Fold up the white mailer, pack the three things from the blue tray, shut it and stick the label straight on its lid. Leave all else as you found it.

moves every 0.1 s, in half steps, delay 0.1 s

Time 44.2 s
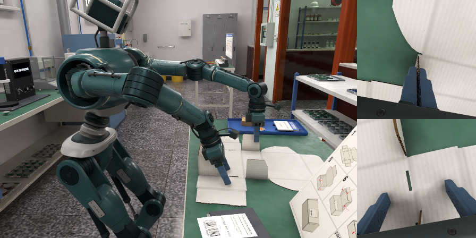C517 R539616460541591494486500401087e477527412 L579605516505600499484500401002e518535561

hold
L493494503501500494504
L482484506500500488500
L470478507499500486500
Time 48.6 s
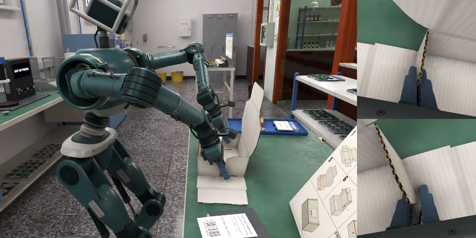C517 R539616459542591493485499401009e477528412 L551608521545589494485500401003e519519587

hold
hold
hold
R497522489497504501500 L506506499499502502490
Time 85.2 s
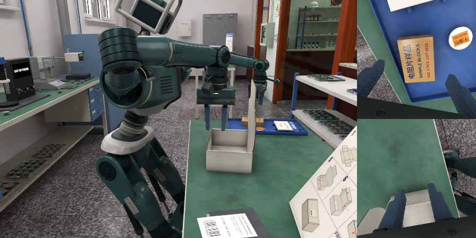C517 R526568447500600500402500518035e468505400 L601592602498600505447503415098e540525639

L486524508495464497500
L487528506495466497500
L490546505495474497500
L493564503497486498500
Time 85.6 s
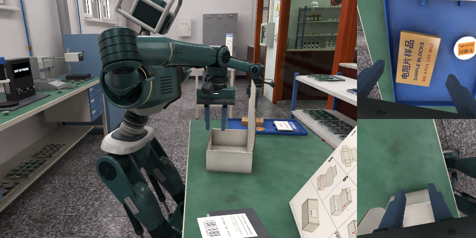C517 R526568447500600500402500518035e468505400 L598599603500600500469500405098e536528642

L497568501498494499500
L500558500500498500500
L499534502
hold
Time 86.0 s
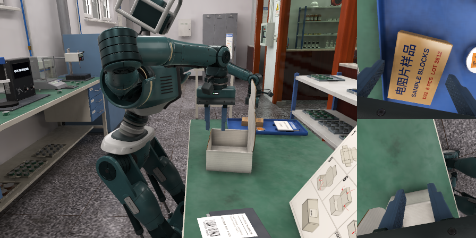C517 R526568447500600500402500518035e468505400 L598611603500600500472500404098e538530641

hold
L501498498500500500460
L501500498500500500460
L500500500500500500460
L500500500500500500460
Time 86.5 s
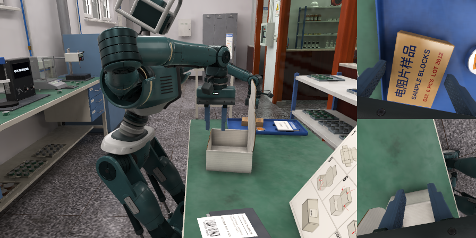C517 R526568447500600500402500518035e468505400 L598611603500600500472500404089e538531641

L500500500500500500460
L502500501500500500490
L502500501500500500490
L502500501500500500490
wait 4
L499460497500504500500
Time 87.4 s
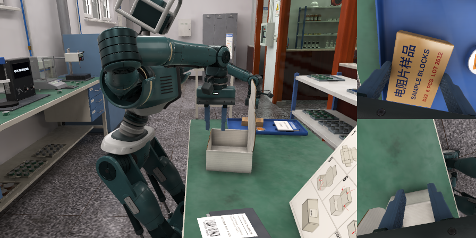C517 R526568447500600500402500518035e468505400 L598611603500600500472500404076e538531641

L494426494501508498500
L483428482499520497500
L467454473500530500500
L462472467500536500500
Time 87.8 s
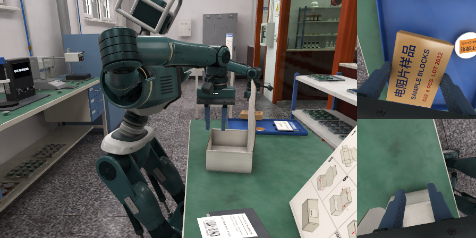C517 R526568447500600500402500518035e468505400 L594600600500600500458500409076e534530644

L462478467500538500500
L460480466500540500500
L459480468500538500500
L459482468500538500500
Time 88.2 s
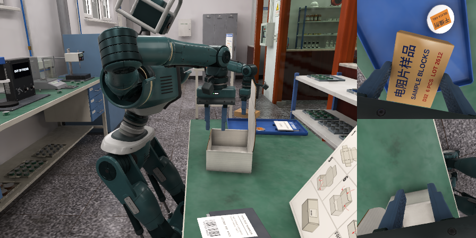C517 R526568447500600500402500518035e468505400 L586596594500600500437501423076e533530645

L461482469500538500500
L462482467500538500500
L460482466499538502500
L459482468499540502500
